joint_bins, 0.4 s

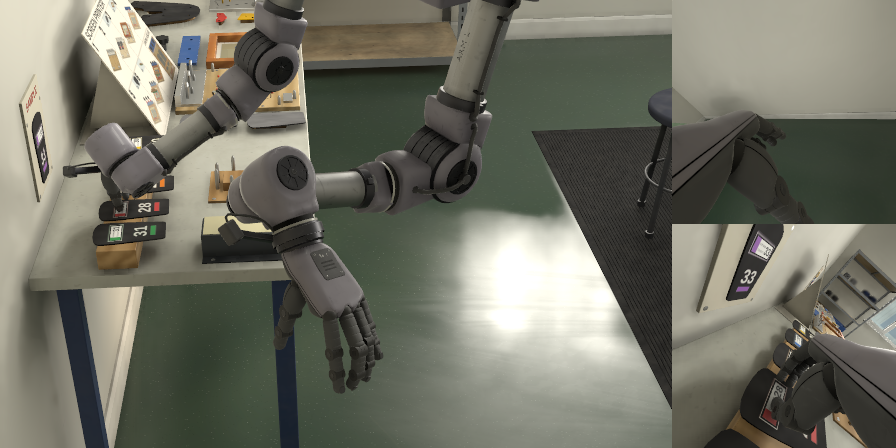R joints 12 7 52 -33 -86 122, 372 -460 57, -8 -11 -99, -43 -89 14, 24, tips 16 32 121, 23 71 125, 5 72 125, -11 40 66, -27 38 59. L joints 10 -2 94 -43 -98 96, 464 377 257, 19 7 -98, 18 -98 -3, 96, tips 15 12 123, 26 -105 124, 5 -106 125, -16 -106 122, -40 -102 103. Torso joints 666. Base. Camera 980 1209 1040, -47 -71 -52, -83 56 -1

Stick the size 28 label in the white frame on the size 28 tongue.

124 133 143 132 120 120 118 128 125 128 129 133 128 128 131 128 128 128 128 128 128 128 129 128 127 128 128 128 255 128 128 128 128 128 128 128 128 128 128 128 128 128 128 128 128 128 128 128
